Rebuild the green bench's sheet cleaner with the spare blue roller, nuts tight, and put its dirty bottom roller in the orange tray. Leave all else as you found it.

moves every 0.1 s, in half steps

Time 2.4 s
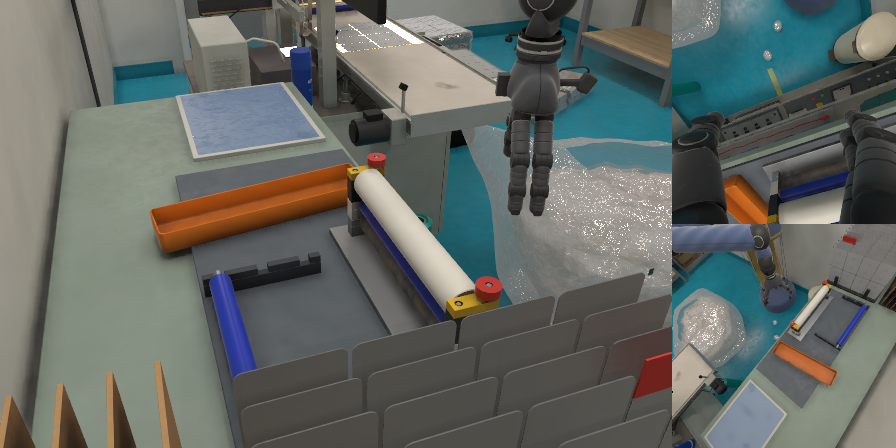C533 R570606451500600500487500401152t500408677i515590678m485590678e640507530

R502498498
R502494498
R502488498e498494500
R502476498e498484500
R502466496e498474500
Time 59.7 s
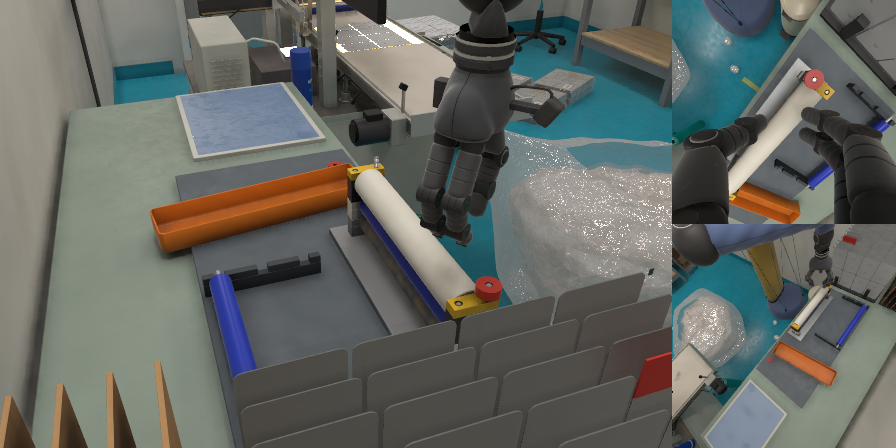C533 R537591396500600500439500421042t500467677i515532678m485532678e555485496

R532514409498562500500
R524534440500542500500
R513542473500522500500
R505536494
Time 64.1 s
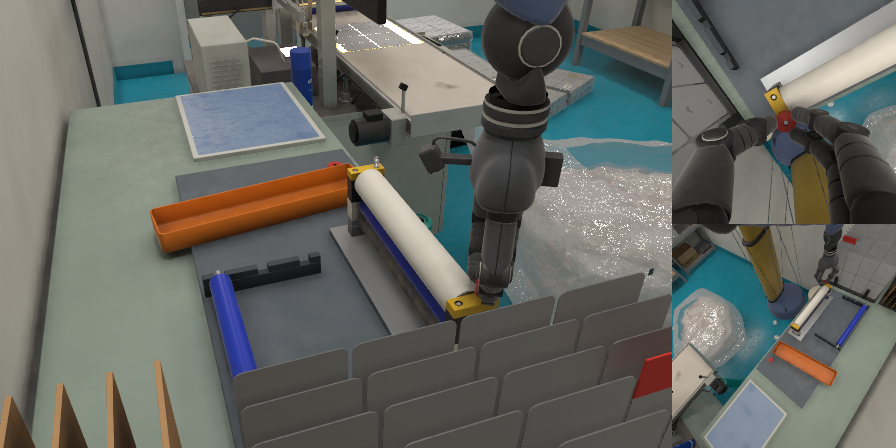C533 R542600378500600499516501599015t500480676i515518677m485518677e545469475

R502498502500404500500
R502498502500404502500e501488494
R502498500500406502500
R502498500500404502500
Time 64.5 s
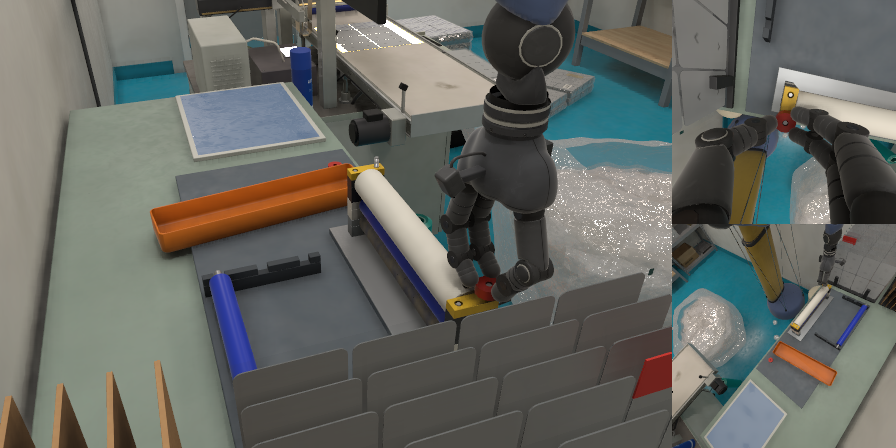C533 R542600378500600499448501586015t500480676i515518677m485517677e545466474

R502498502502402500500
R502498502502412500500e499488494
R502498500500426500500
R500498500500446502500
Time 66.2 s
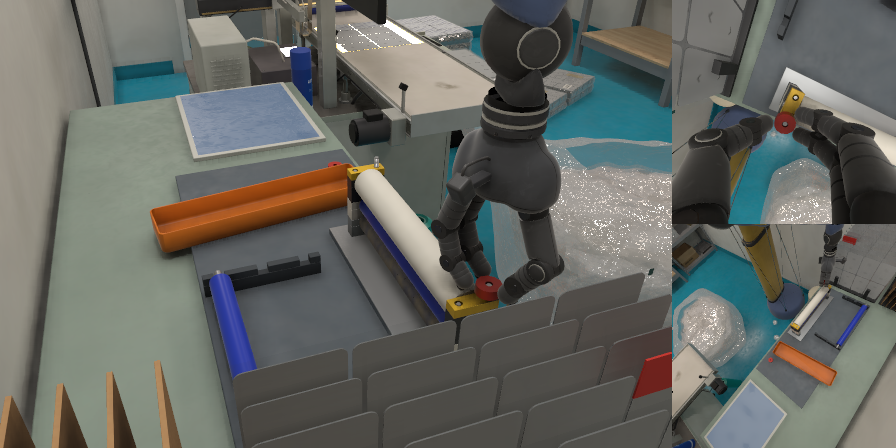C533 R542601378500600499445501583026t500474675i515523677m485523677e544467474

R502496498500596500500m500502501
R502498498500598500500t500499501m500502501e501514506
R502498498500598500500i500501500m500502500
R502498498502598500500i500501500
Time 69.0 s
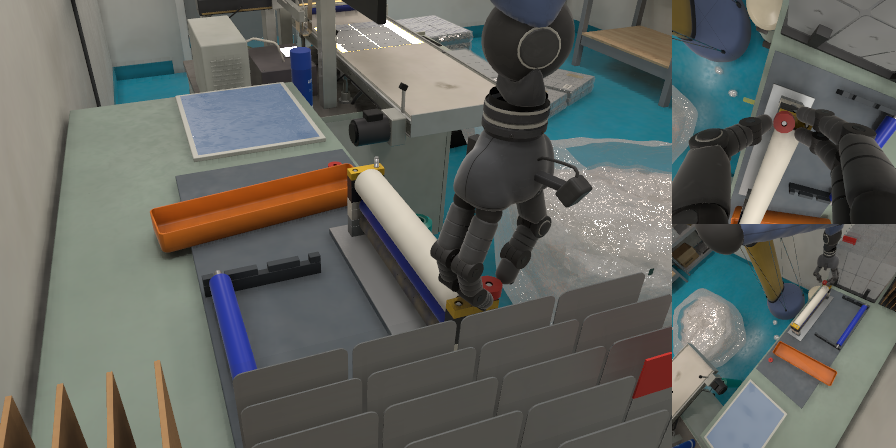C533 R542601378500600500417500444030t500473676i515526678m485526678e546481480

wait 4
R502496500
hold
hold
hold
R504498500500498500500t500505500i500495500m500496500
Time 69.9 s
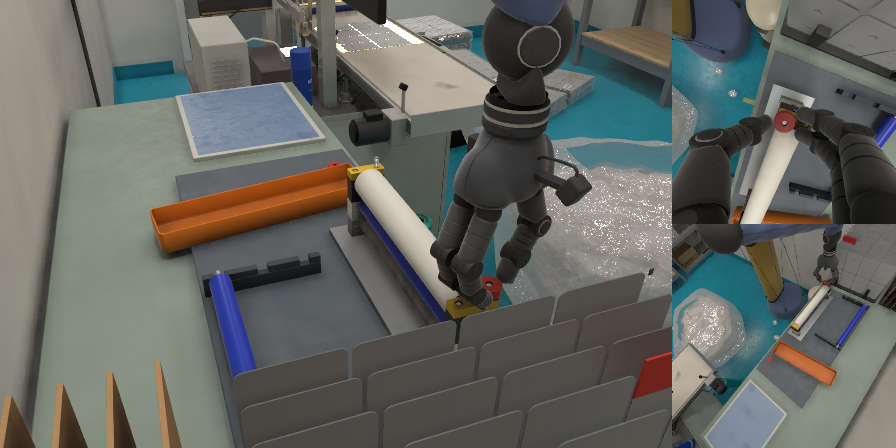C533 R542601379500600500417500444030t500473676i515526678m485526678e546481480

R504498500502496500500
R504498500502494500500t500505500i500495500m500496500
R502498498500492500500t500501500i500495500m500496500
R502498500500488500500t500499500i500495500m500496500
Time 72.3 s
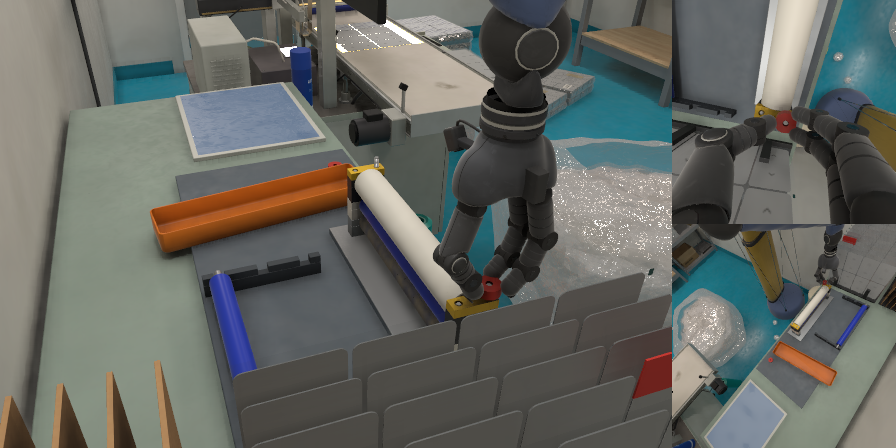C533 R542601378500600500584500554017t500479676i515519678m485518677e545472476

R504496502500400500500e502490502
R504496502500400500500
R504496502500400500500
R502496502500400500500e500488498
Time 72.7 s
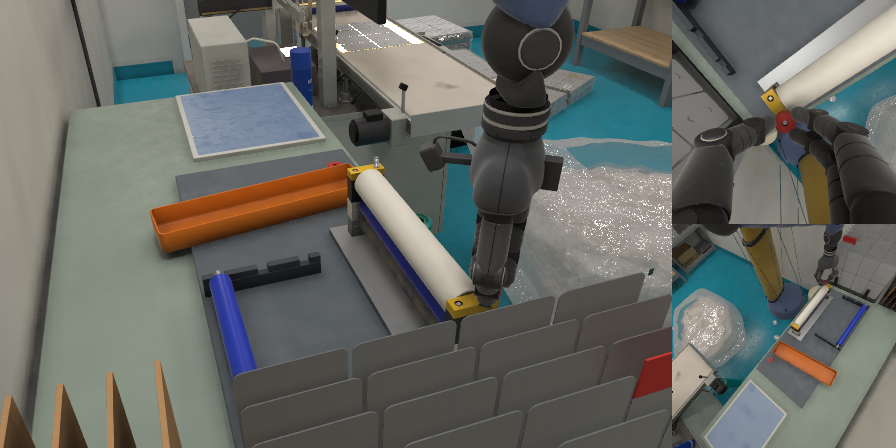C533 R542601378500600500526500597017t500478676i515518678m485518677e545470475

R502496502500400500500
R502496502500400502500
R502496502500400502500e502490500
R502496502502402500500t500512496i500491497m500495498
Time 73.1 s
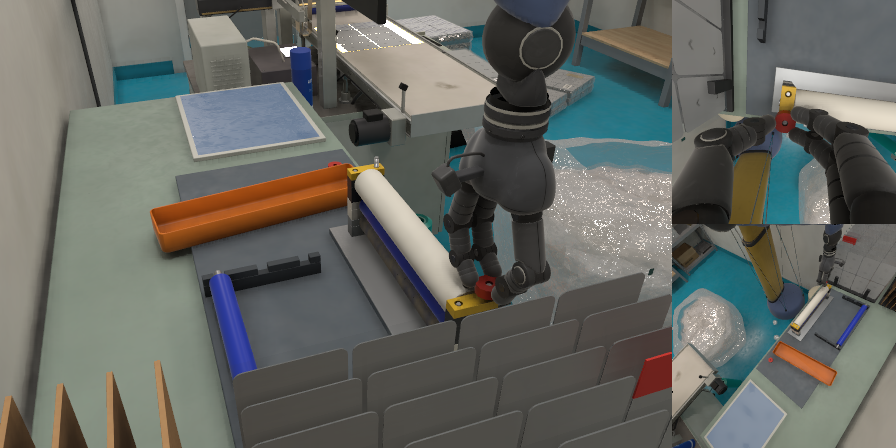C533 R543601378500600499454500589017t500478676i515518678m485517677e545467475

R502496500502402500500
R502496500500404500500e500488498
R502496502500416500500
R502496502500430502500
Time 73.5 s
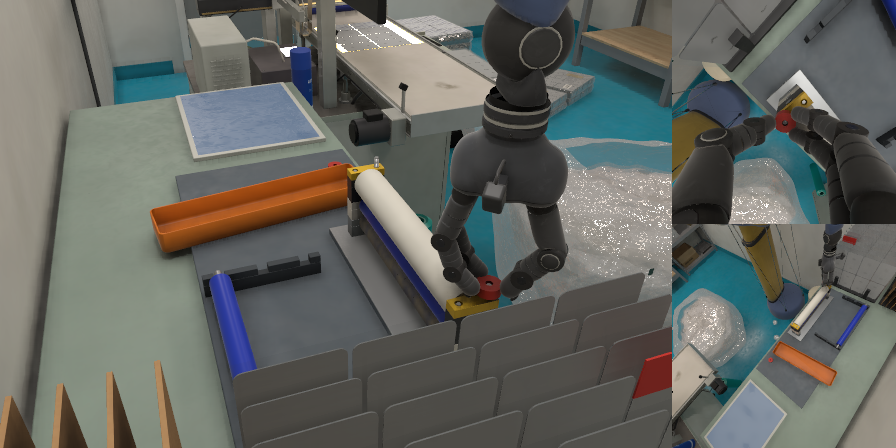C533 R543601378500600500408500540017t500478676i515518678m485518677e544464473

R502496500500458502500
R502496500500484500500
hold
hold
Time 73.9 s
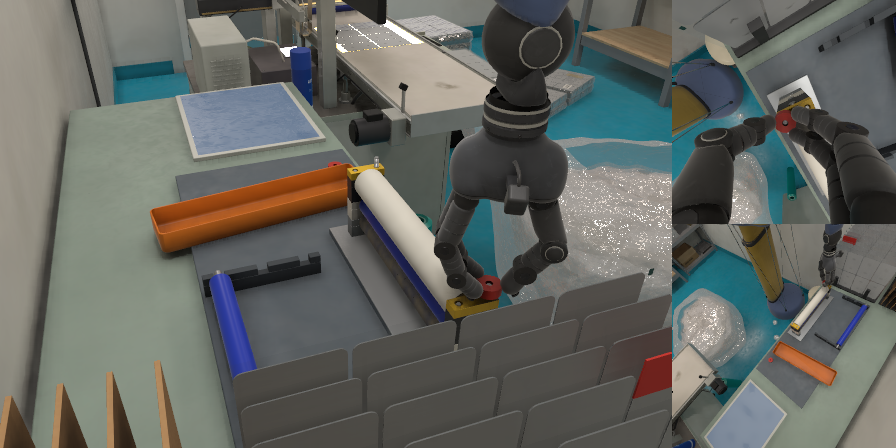C533 R543601378500600500402500521017t500478676i515519678m485518677e544464473

R502498498500504500500t500510497i500492498m500496499
R502498498500506500500t500504499i500497499m500498500
R502498498500508502500t500499500i500501500m500501500
R502498498500512502500t500498500i500502500m500502500
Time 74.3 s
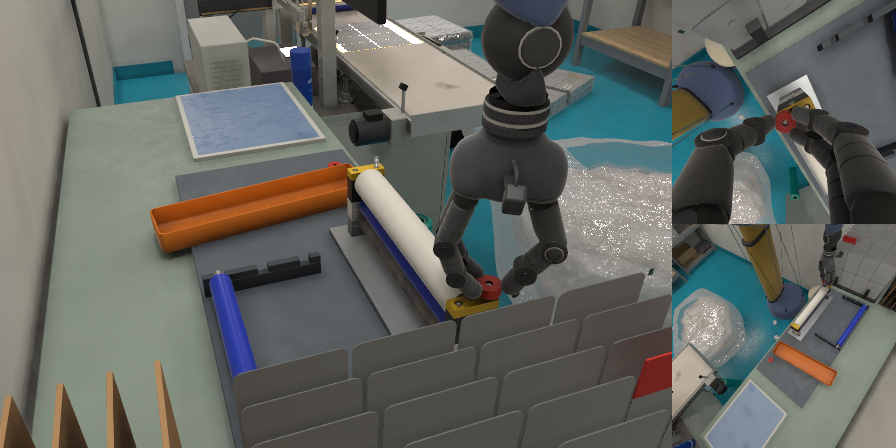C533 R543601378500600500403500525019t500477677i515519678m485518677e544464473

R502498498500528500500t500497500i500503500m500503500
R502498498500548500500t500496500i500504500m500504500e500506500
R502498498500572500500i500504500
R502498498500590500500i500504500m500504500
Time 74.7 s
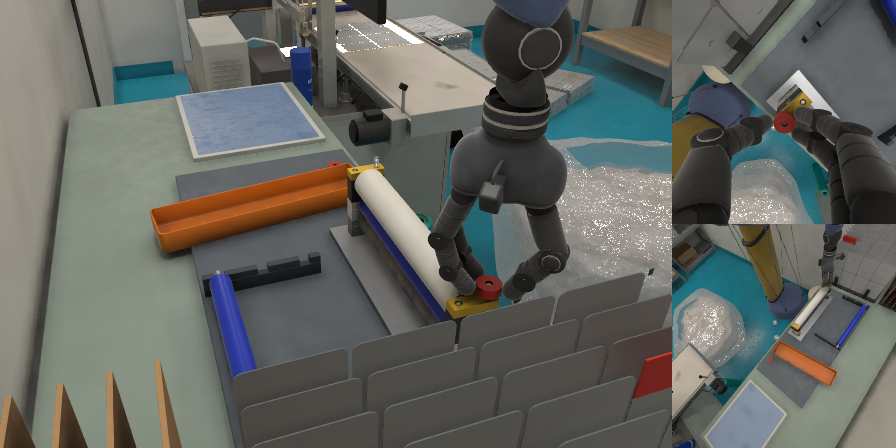C533 R542601378500600500417500556027t500473677i515523678m485522677e544465473

R504498500502596500500e501514508
R502496500502598500500i500502500
R502496498500596500500
R502498498500598500500m500501501e501512506
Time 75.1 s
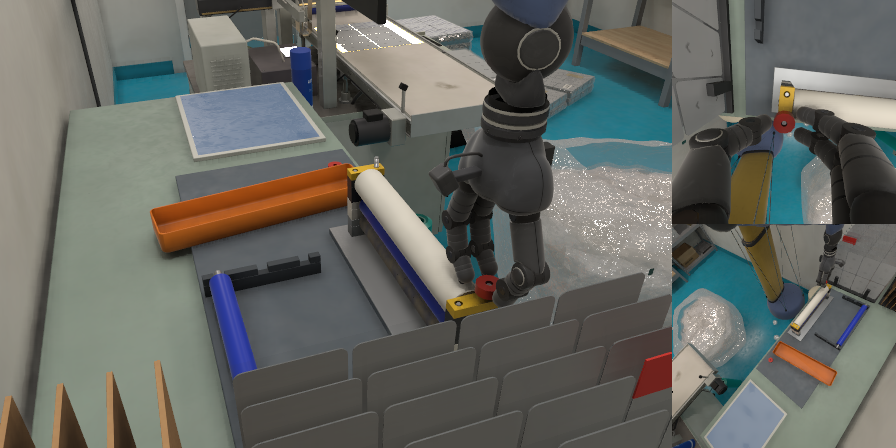C533 R542601378500600500474500596030t500472677i515526678m485525677e545468475

R502498498500598500500
R502498498500598500500
R502498500502598500500e501514506
R502496498502598502500
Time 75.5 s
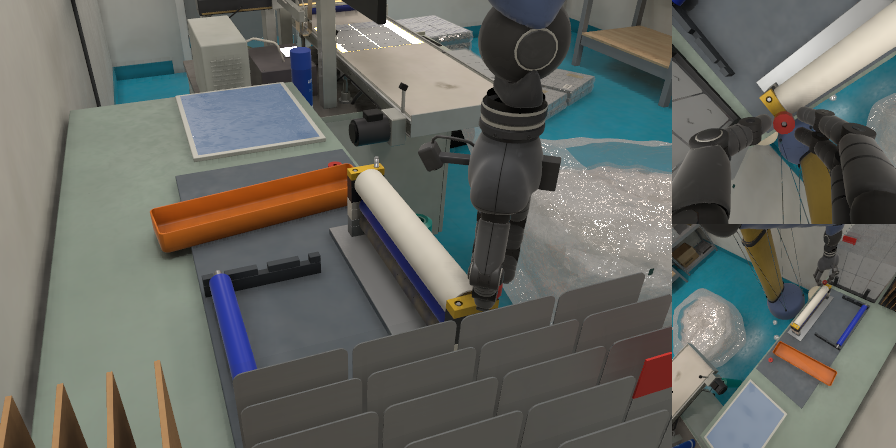C533 R542601378501600500536500593031t500472677i515526678m485526678e545470475

R502496498500598502500
R504498500500596500500e503510508
R502496500500596500500
R502496500500596500500
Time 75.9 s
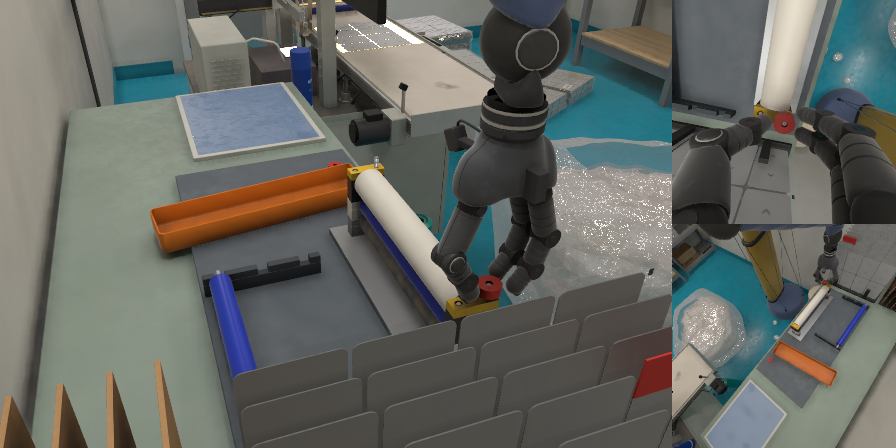C533 R542601378500600500593500538031t500472677i515526678m485526678e545472476

R502498500500598500500
R502498500500598500500e503512508
R504498500500598500500
R504496500502596500500e501508506
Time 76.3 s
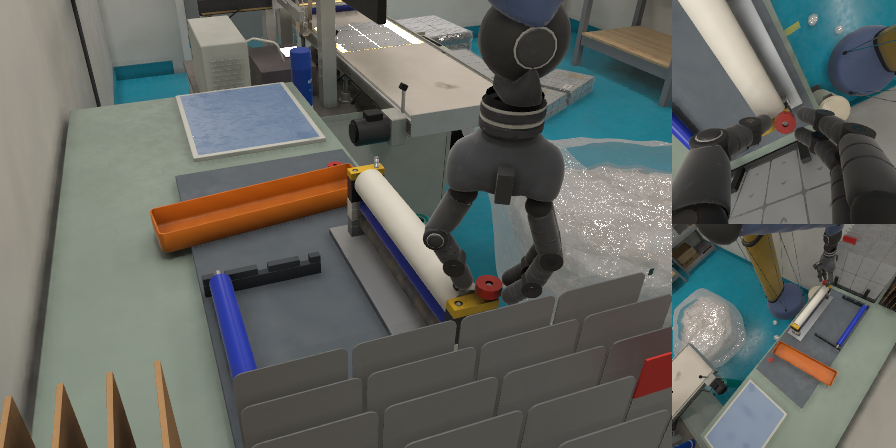C533 R542601379500600500594500467031t500472677i515526678m485526678e545475478

R504498500502596500500
R504498498500598500500
R504498498500598500500e503512508
R504496500500596500500
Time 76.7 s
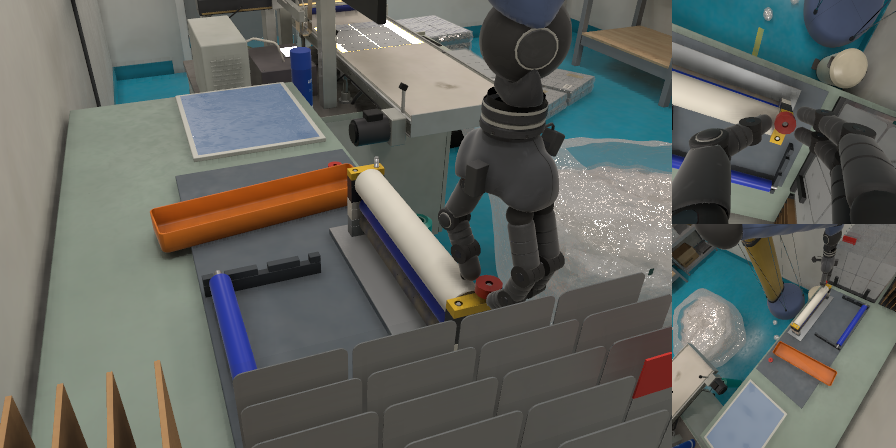C533 R542601379500600500549500413031t500473677i515526678m485526678e546477478

R504496498500598500500
R504496498500598500500
R506498499500598500500
R504498498500598500500
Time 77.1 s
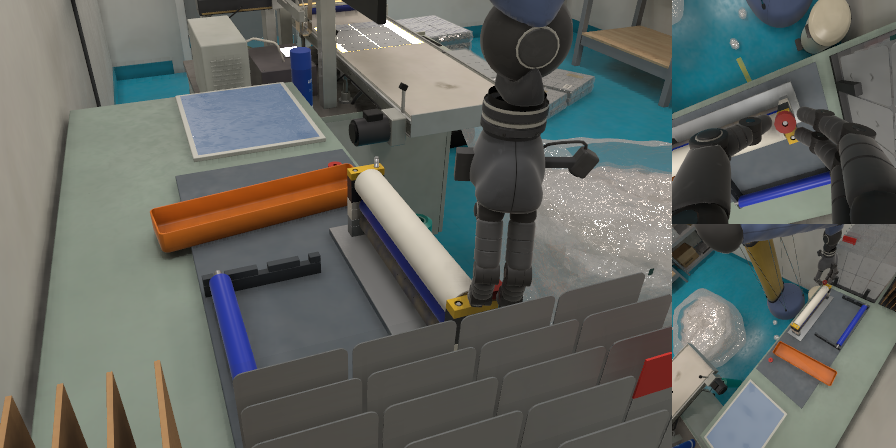C533 R542601379500600500488500401031t500473677i515526678m485526678e546481480

R504498498500598500500
R504498498500590500500e498494500
R504496498500576500500
R502496498500554500500
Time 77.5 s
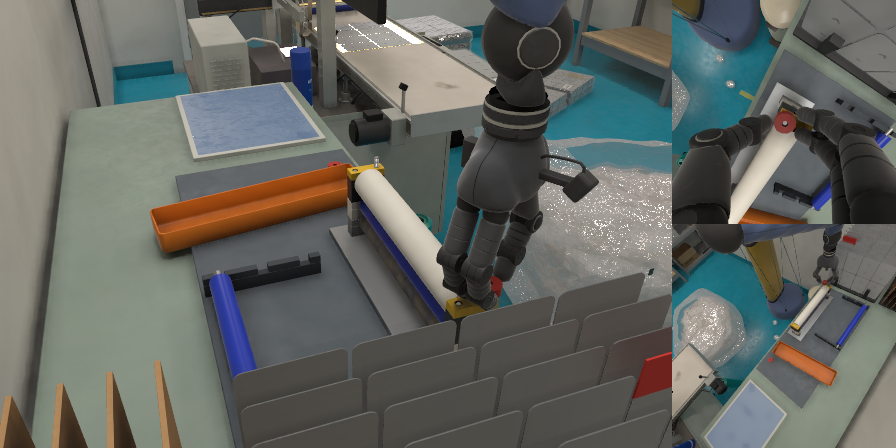C533 R542601379500600500428500430031t500473677i515526678m485526678e546481479

R504500498500526500500
hold
hold
R504496500t500504500i500496500m500496500
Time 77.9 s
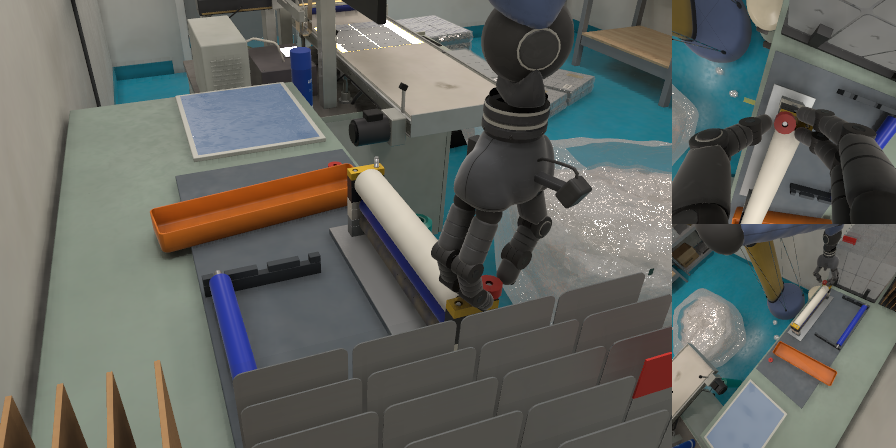C533 R543601379500600500417500444031t500473677i515526678m485526678e546481480

R502496500502496502500t500505500i500495500m500494500
R502496500502492502500t500505500i500495500m500494500
R502496498500492500500t500505500i500495500m500494500
R502496498500488500500t500501500i500499500m500499500
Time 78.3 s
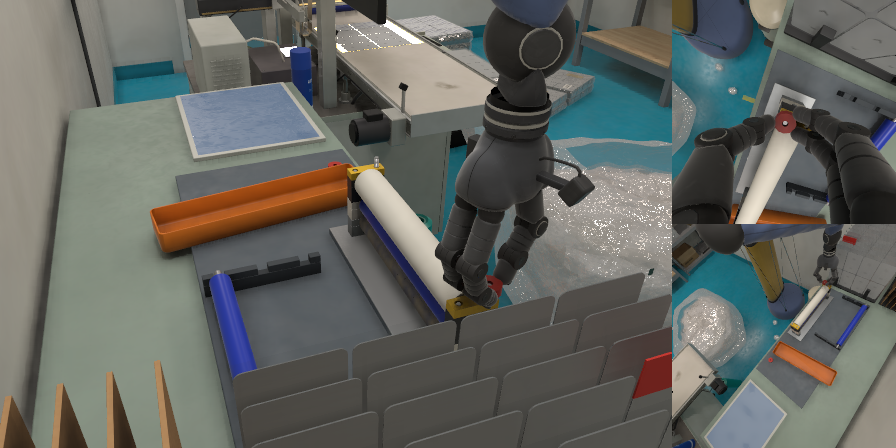C533 R542601379500600500419500441021t500477677i515521678m485520679e546481479

R502498500500480500500t500505498i500497499m500496498
R502498500500462500500t500510496i500494498m500493497e502494504
R502496500500442500500t500513495i500492497m500491496
R502496498500424500500m500492497
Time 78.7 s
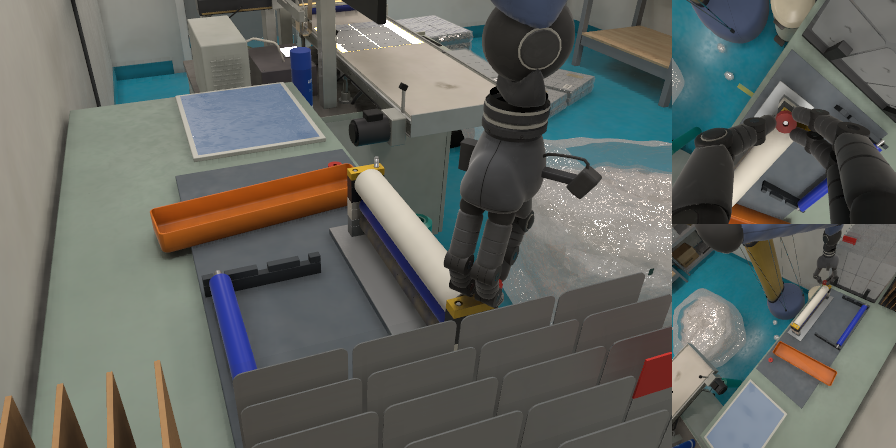C533 R542601379500600500444500417018t500478676i515519678m485519678e546480479

R502496498500410500500i500492497m500492497e500490498
R502496498500406500500
R502496498500404500500
R502494498500404500500e502494502
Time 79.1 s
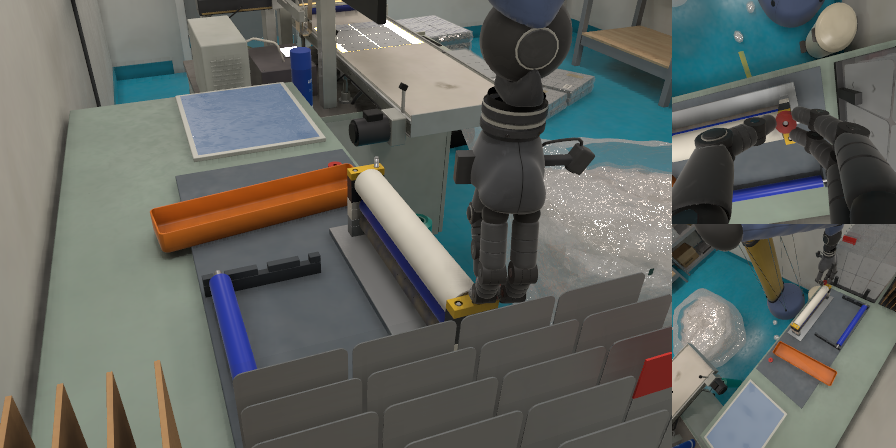C533 R542601379500600500510500401018t500479676i515519678m485519677e546479479

R502494498502404500500
R504494498502404500500
R504496498500404500500e500490500
R504496498500404500500
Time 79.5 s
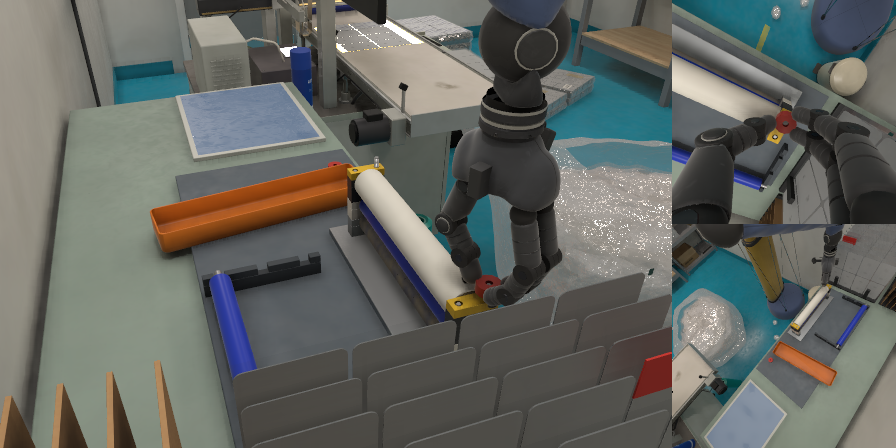C533 R542601379500600500566500425018t500479676i515519678m485519677e545477478

R504494498500404500500
R504494498500406500500e500490500
R504496500500406500500
R504494500500404500500
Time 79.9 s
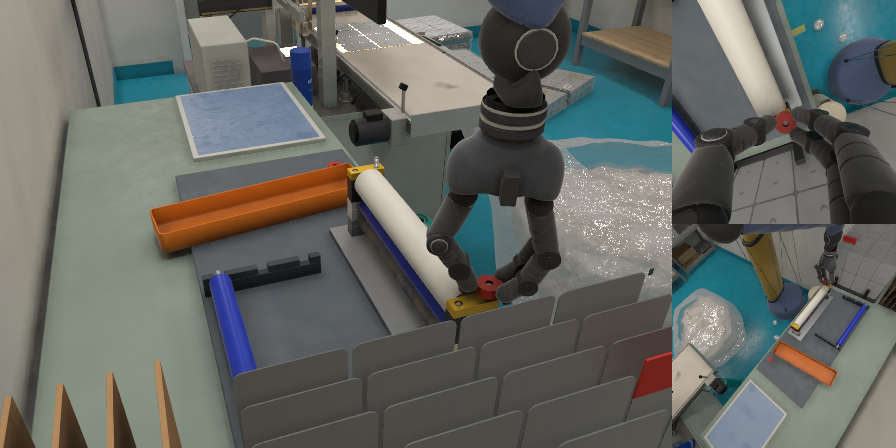C533 R542601378500600500600500495018t500478676i515519678m485518677e545474477

R504494500500404500500e502494502
R504496500500404500500
R504494500500404500500e500492496
R504494500500402500500
